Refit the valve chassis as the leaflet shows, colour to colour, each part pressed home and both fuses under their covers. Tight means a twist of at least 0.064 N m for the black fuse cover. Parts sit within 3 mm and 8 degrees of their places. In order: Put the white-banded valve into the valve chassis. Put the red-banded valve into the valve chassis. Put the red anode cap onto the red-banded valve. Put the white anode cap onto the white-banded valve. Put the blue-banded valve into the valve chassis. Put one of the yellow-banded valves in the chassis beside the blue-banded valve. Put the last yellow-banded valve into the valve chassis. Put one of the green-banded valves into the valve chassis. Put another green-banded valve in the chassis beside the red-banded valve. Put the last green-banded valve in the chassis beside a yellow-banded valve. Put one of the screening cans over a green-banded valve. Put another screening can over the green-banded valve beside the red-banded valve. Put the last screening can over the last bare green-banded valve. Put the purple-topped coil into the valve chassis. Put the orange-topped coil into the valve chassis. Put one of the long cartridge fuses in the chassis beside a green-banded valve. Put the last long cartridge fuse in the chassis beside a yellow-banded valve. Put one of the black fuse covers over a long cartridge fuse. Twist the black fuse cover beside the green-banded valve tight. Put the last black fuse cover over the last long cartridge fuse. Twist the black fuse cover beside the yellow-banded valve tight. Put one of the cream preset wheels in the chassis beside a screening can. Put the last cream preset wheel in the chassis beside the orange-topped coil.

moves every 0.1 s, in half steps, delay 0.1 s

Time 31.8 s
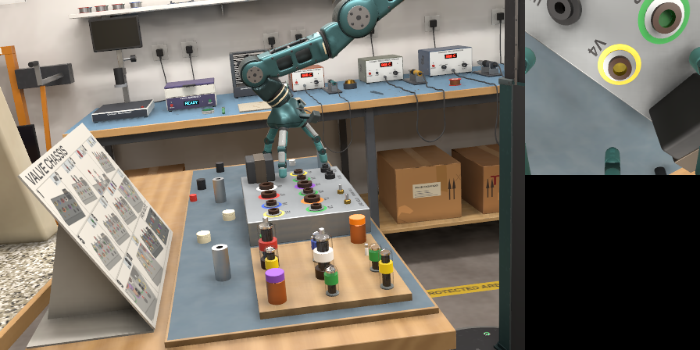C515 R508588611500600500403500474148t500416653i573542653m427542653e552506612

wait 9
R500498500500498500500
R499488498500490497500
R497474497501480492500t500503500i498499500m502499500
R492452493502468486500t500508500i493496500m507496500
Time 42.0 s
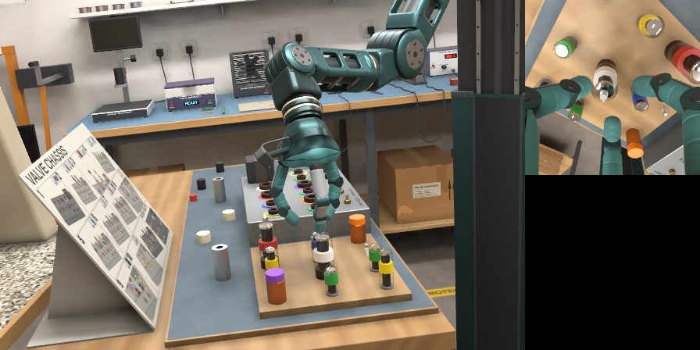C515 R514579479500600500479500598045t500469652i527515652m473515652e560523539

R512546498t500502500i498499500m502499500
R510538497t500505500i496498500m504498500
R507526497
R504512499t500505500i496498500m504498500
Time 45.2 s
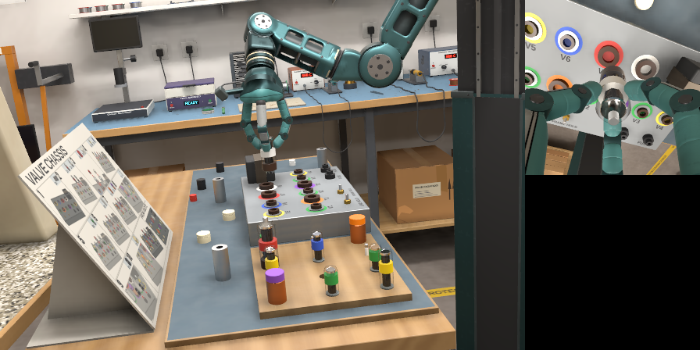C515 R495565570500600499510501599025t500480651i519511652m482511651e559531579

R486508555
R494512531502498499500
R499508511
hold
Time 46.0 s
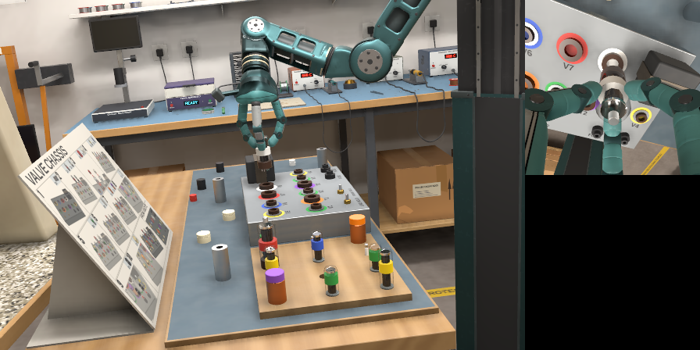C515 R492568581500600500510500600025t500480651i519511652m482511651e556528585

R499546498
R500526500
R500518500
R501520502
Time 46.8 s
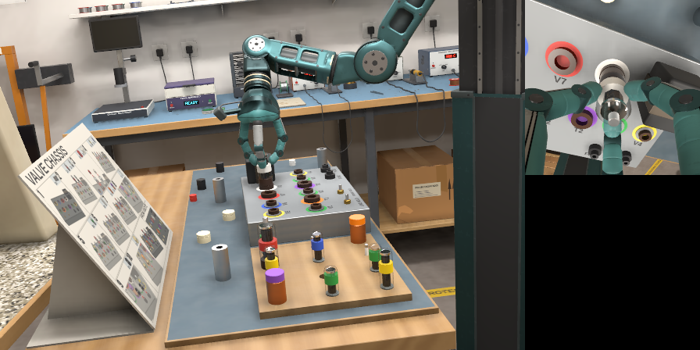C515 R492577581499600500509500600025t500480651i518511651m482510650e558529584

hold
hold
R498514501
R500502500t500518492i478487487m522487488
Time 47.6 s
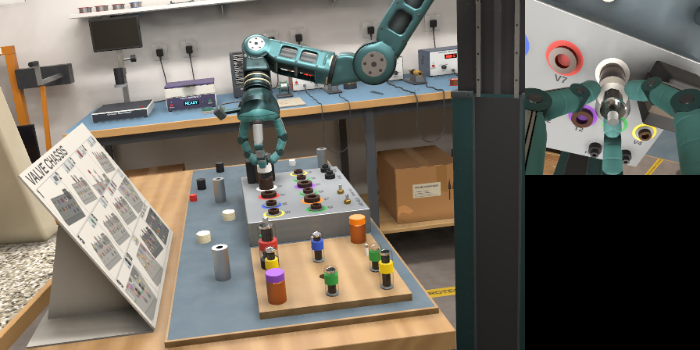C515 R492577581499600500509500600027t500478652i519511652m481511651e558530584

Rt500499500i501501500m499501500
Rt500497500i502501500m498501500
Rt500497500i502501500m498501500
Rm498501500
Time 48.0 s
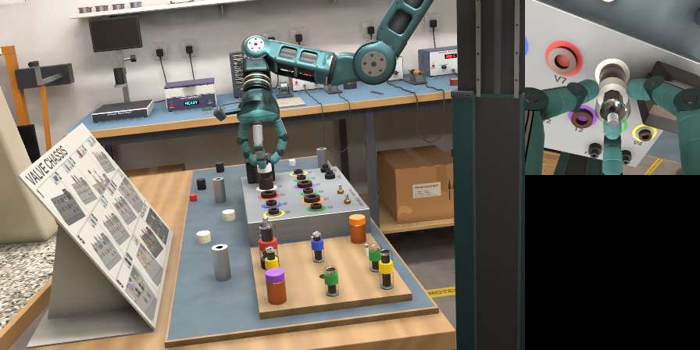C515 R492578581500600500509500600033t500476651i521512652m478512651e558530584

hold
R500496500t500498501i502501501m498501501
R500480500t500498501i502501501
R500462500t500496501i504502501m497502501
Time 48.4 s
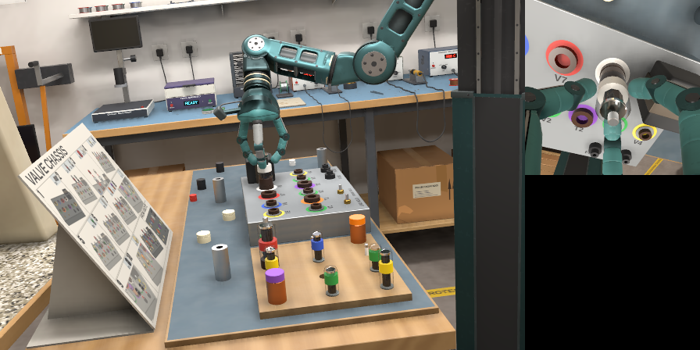C515 R492577581500600500509500600037t500473652i523513652m477513651e558530584

R502450499
R501448494
R500458472500502500500t500499500
R499472444500504500500t500499500
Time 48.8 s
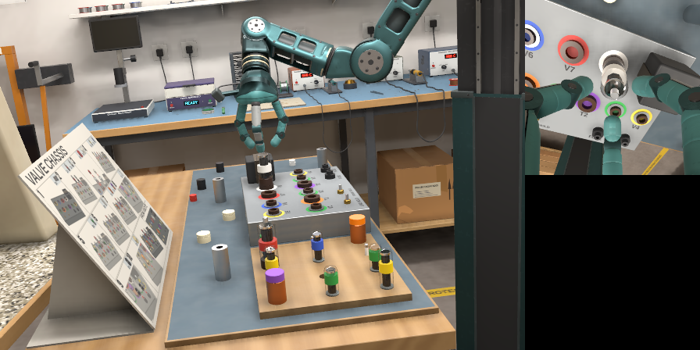C515 R492566579499600500510500600043t500470652i526515652m474515652e556529584

R502484416
R502488401500498500500
R502492393500496500500
R502496391
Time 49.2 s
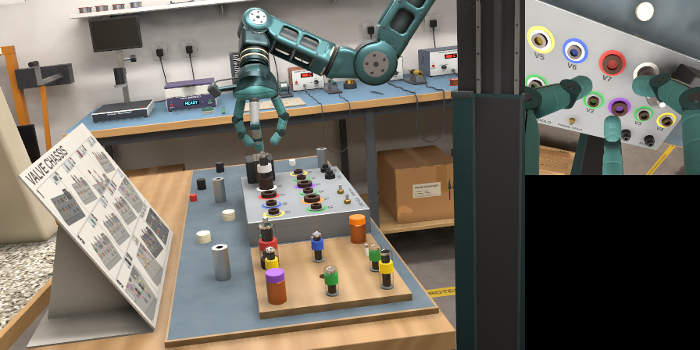C515 R493562561499600501510500600044t500469652i526515652m474515652e556529577

R502498393
R503500392
R502500393
R503500392
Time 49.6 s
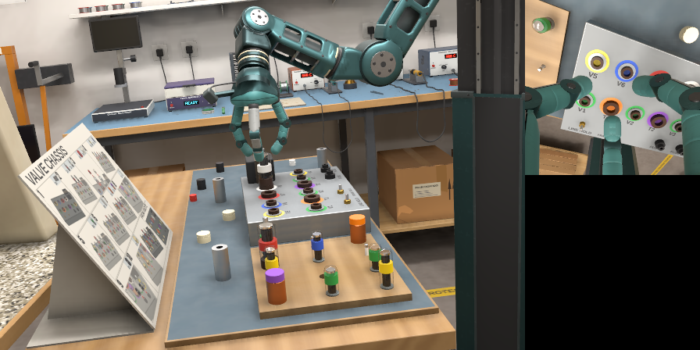C515 R493562537500600501509499600044t500469652i526515652m474515652e556528567

R503502395
R502504393
R502510393
R502518398
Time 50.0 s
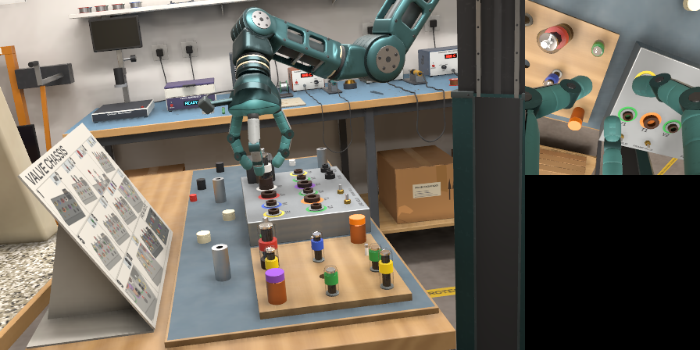C515 R493563513500600501509499600044t500469652i526515652m474515652e554525556

R502530406
R501540422
R502542452
R499538480
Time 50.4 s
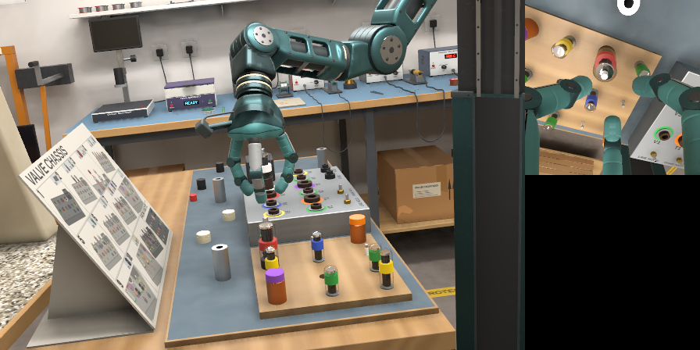C515 R494570494500600501509499600044t500469652i526515652m474515652e552520545

R499524496
hold
hold
hold
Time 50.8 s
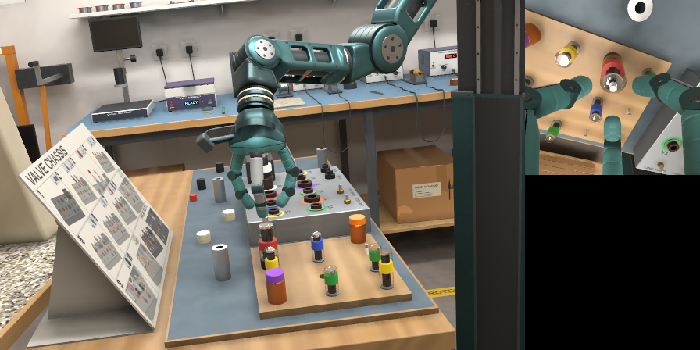C515 R494574493499600500509500600044t500469652i526515652m474515652e552520544

R498516501
R498534501
R498544501
R500546500t500503500i498499500m502499500
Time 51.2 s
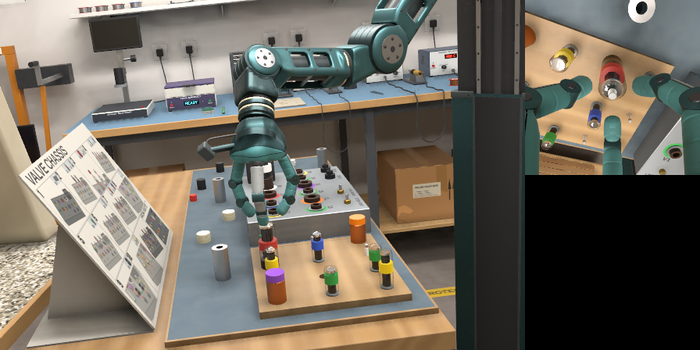C515 R494579493499600500509500600044t500469652i526515652m474515652e552520544

R500538500t500505500i496498500m503498500
R500528500t500505500i496498500
R500514500t500505500i496497500m503498500
Rt500505500i496497500m503498500
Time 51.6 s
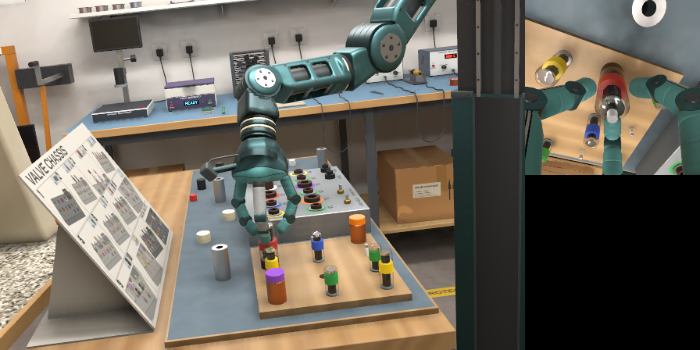C515 R494587493500600500509500600036t500474652i523513652m477513652e552519544

Rt500505500i496497500m503498500
Rt500505500i496497500m503498500
Rt500499500i499500500m504498501
Rt500505498i493496497m505497498
R500498500t500515493i481489490m517490491
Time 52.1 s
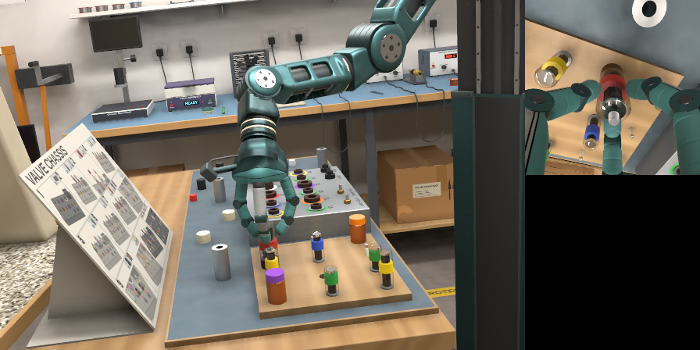C515 R494587493499600500509500600029t500478653i520512653m479512653e552519544

R500484500499500498500t500520491i476486486m522488487
R498466501
R498446510t500518491i478487487
R494432521
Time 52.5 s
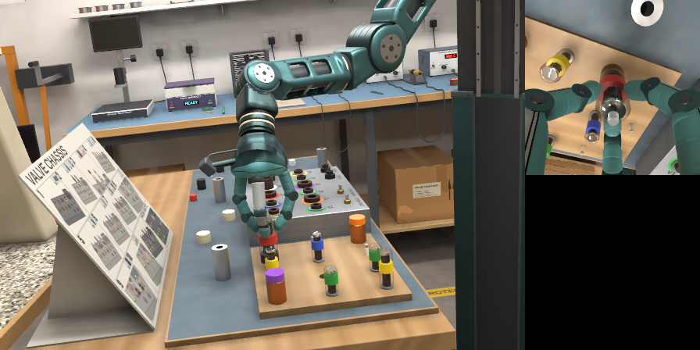C515 R494584493500600500509500600026t500479652i519511652m481511652e552519544

R480436542t500519491i477486486m522487487
R465452562t500521489i474484483m525486484
R451474576t500524487i471483480m527484482
R441490583t500522488i473484482m526485483
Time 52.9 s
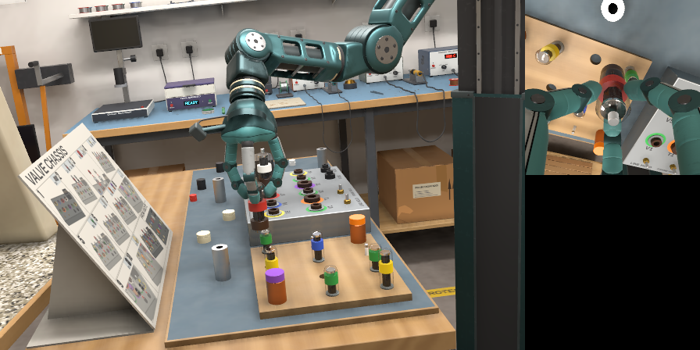C515 R489570502500600499509501600026t500480652i518511652m481511652e550520548

R445498588t500517491i478487487m520488488
R456500592
R479500599
R502500604
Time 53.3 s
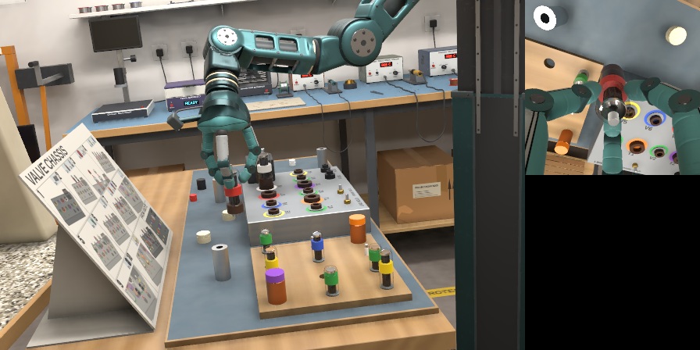C515 R479569518500600499509501600026t500480652i518511652m481511652e543516557

R525500601
R539500597t500520490i476485485m523486486
R550500594t500522488i473483482m526485483
R555502587t500525487i470482479m528483481
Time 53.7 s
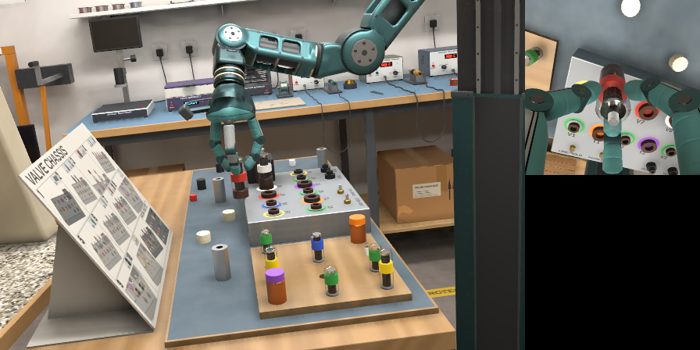C515 R482569543500600499509501600026t500480652i518511652m481511652e548523568

R551504579i470482479
R541504570i470482479
R526508548i470482479
R513514526t500522489i473483482m525485484
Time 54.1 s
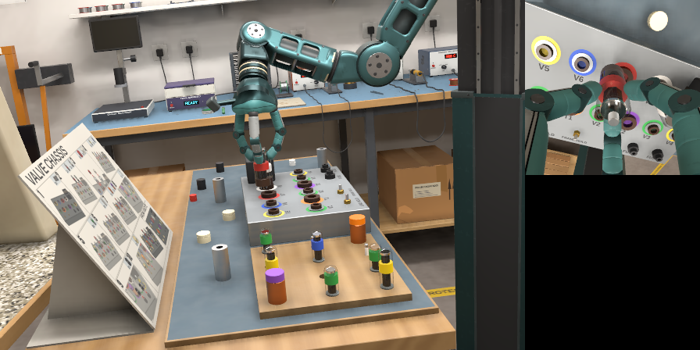C515 R492569561499600499509501600025t500480652i518511652m481511651e558530576

R503510510t500520490i476485485m523486486
Rt500517492i479486487m520488488
Ri479486487
Ri479486487
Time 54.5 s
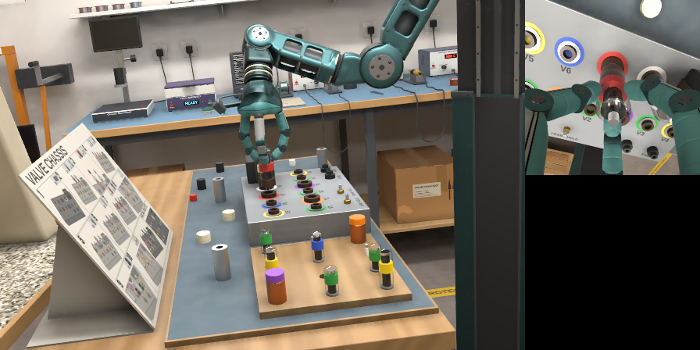C515 R494571565500600499509501600025t500480652i518511652m481511652e559531578

hold
R499504498i479486487m520488488
R497510500502498499500i479486487m520488488
R497514500i479486487m520488488
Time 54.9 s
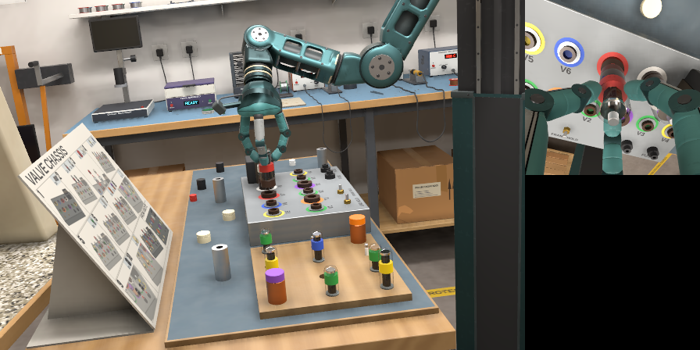C515 R494572565500600500509500600026t500479652i518511652m481511652e559531578

R499516498i479486487m520488488
R502516499i479486487m520488488
R503520500t500519491i477485486m521487487
R503526500t500521489i475484483m524485485
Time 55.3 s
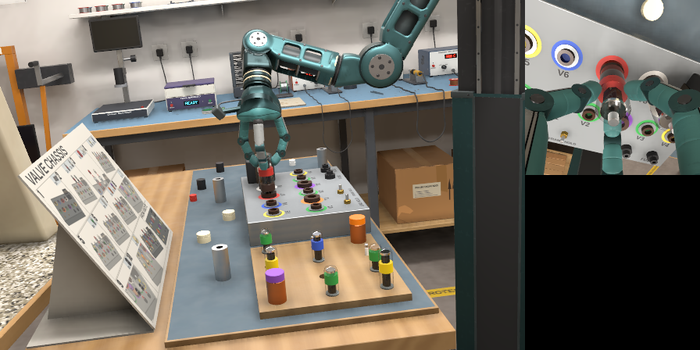C515 R493574564500600500508500600025t500479652i518511652m481511651e559531577

R503532500t500523488i472482481m526484483
R503532500t500525486i470483479m528484481
R501526502t500524487
Rm528484482
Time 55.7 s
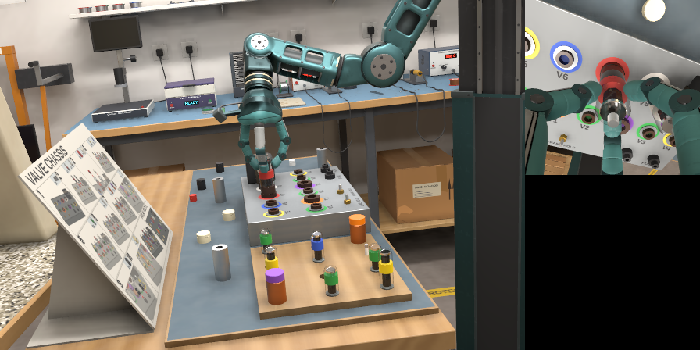C515 R494576564499600500508500600025t500480651i518510651m481511651e559531577

hold
hold
R501512502
R501502502t500519491i477487487m522487488
R500500500t500507498i491495497m508495497
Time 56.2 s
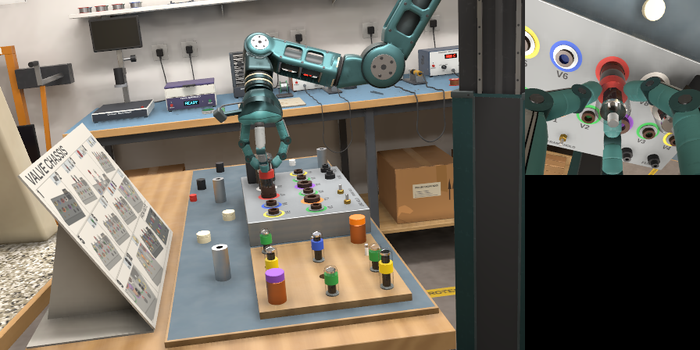C515 R494576564500600500508500600025t500480651i518510651m481511651e559531577

Rt500499500i499500500m500500499
Ri501500500m499500500
Rt500499499i501501499m499501499
Rt500499499i501501499
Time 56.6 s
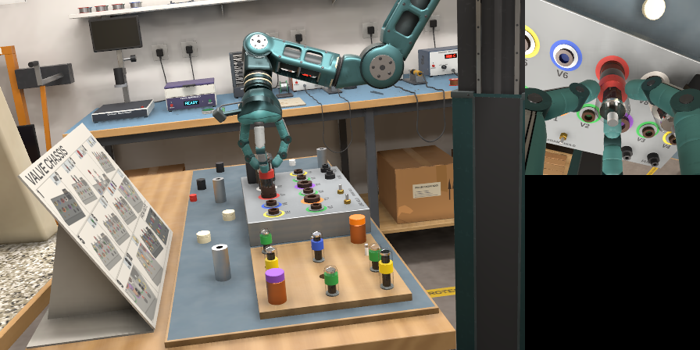C515 R494575565500600500508500600029t500477652i520511652m480512651e559531577

Rt500496499i503502499m497502499
Rt500496500m497502500
hold
Rt500498501i502501501m499501501
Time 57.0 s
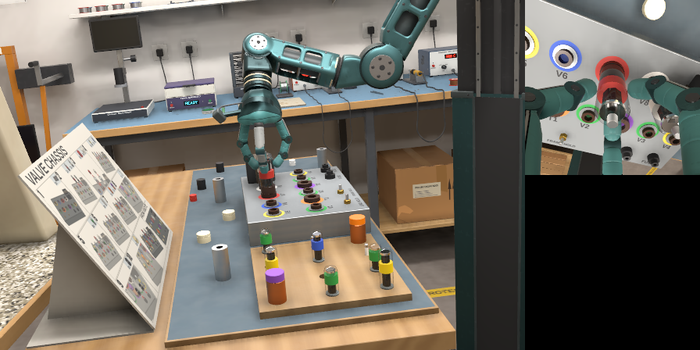C515 R494576565501600500509500600036t500474651i523513651m477513651e559531577

R500496500t500498501i502501501m499501501
R500480500i502501501m499501501
R500460500500502500500t500502500i499499500m500500501
R498434501500508500500t500504500i497498500m502499501
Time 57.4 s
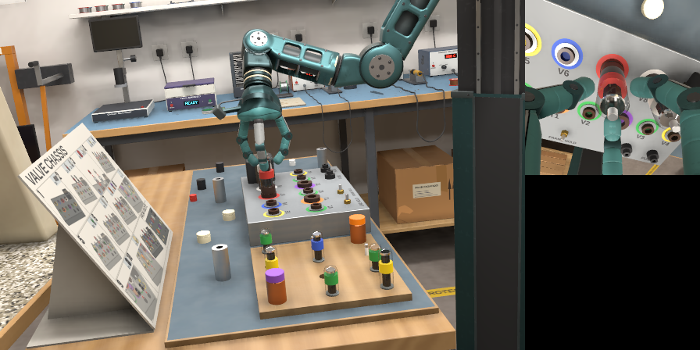C515 R494574565501600500509500600040t500472652i524514652m476514652e559531577

R497412503500514500500t500504500m503498500
R492408506500524500500t500499500i500500501m501500500
R486414511500532500500t500506498i492496497m508495497
R478422520500536500500t500501500i499499500m501499500
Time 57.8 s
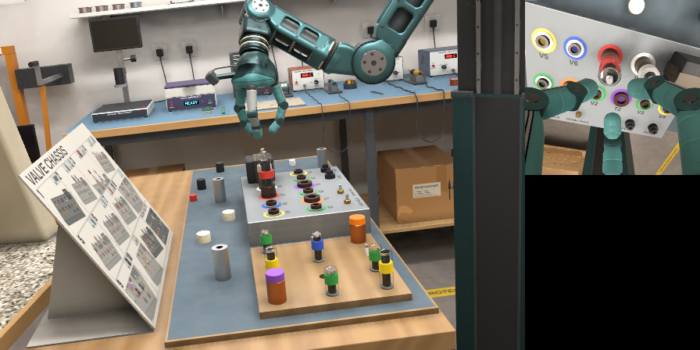C515 R493554566500600500523500597035t500475652i522513652m477513652e555528578

R470430527500536500500t500505499i494496498m506496498
R464440534500536500500t500511496i487492494m514492494
R457450539500534500500t500498501i502501501m498501501
R454462542500534500500t500495502
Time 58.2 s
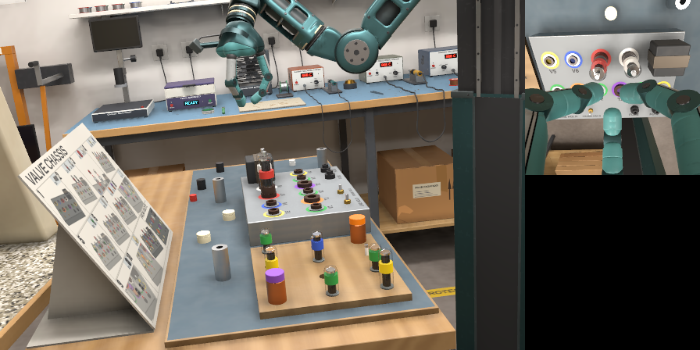C515 R486540572500600500548500588012t500484649i512507648m488507648e548522581

R451472545500534500500m491505504
R450482546500536500500
R449488549501536502500
R448494550501534502500
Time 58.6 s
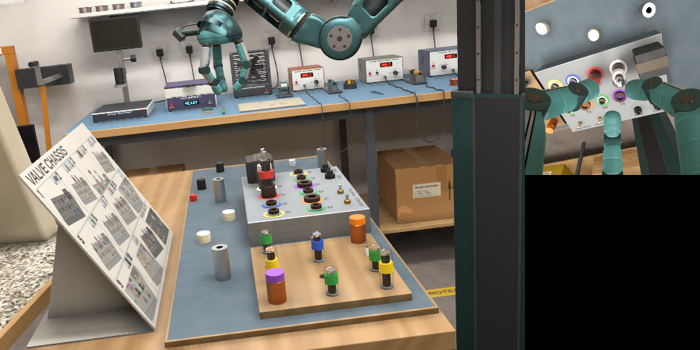C515 R475534582501600499570500572030t500476652i520512652m480512652e540515585

R448498550501534502500
R445500550501534502500
R443500551501534502500
R441500555501536502500
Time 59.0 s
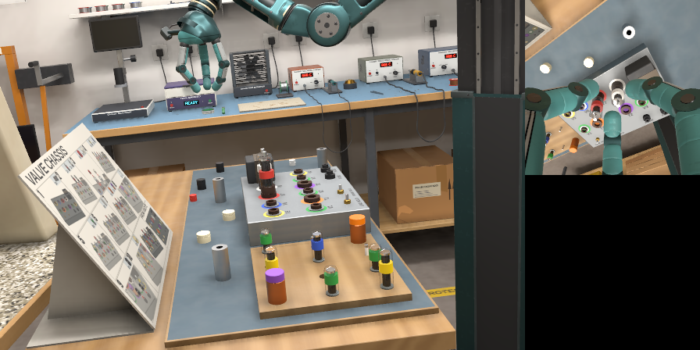C515 R463534593501600500586499551030t500476652i520512652m480512652e535508589

R440502556501536502500
R439504555501532502500
R443504551501528502500
R460508537503518503500
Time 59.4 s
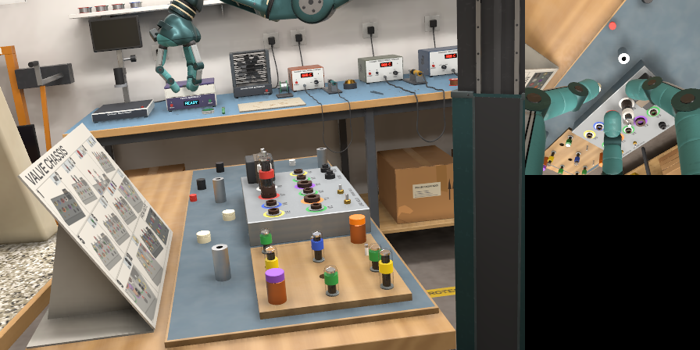C515 R450534605502600499596499527030t500476652i520512652m480512652e529495594

R478512520503510503500
R491508508
hold
hold
